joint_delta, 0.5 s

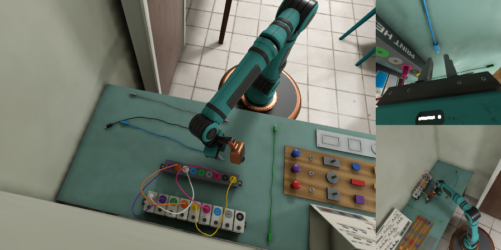R joints 5 9 101 24 79 -116, 707 38 60, -12 41 -91, -96 -27 1, 28. Camera 1043 87 1002, -35 -23 -91, -59 81 2

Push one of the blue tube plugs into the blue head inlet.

R543536513633561425501
